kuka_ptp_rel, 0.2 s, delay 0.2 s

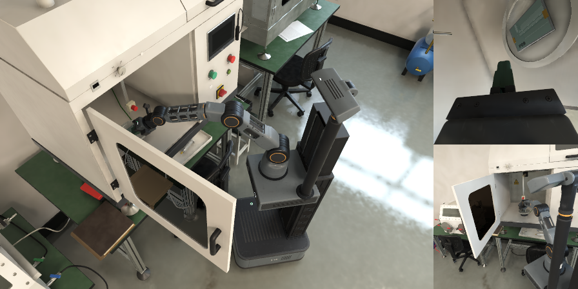R joints 15 41 63 3 26 -122, 746 -184 120, 74 -18 -65, -67 -33 -67, 0. Torso joints 547. Camera 511 908 1306, -10 -62 -78, -99 16 0

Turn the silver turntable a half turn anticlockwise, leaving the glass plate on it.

PTP_REL {A1 0.09, A2 4.90, A3 -5.80, A4 0.36, A5 0.46, A6 1.28}
GRIP(0.5)
